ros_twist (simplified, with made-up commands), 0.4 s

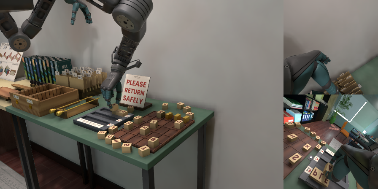R 279 -260 873, 0 0 -100, -100 -2 0, 13, tips 15 27 124, 16 67 125, 6 44 63, -10 42 56. L 458 117 1211, 0 0 -100, -100 0 0, 96, tips 15 12 123, 21 -106 124, 4 -106 125, -13 -107 122. Camera -414 -1000 1235, 73 61 -31, 63 -78 -6

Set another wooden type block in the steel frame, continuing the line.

right_twist: {linear: {x: 0.046, y: 0.083, z: -0.009}, angular: {x: 0.01, y: 0.00, z: -0.04}}
right_gripper: {position: 0.000}
right_thumb: {thumb_x: 0.000, thumb_y: 0.000, thumb_z: 0.000}
right_index: {index_x: 0.000, index_y: 0.000, index_z: 0.000}
right_middle: {middle_x: 0.000, middle_y: 0.000, middle_z: 0.000}
right_ring: {ring_x: 0.000, ring_y: 0.000, ring_z: 0.000}
left_twist: {linear: {x: 0.000, y: 0.000, z: 0.000}, angular: {x: 0.00, y: 0.00, z: 0.00}}
left_gripper: {position: 0.096}
left_thumb: {thumb_x: 0.000, thumb_y: 0.000, thumb_z: 0.000}
left_index: {index_x: 0.000, index_y: 0.000, index_z: 0.000}
left_middle: {middle_x: 0.000, middle_y: 0.000, middle_z: 0.000}
left_ring: {ring_x: 0.000, ring_y: 0.000, ring_z: 0.000}
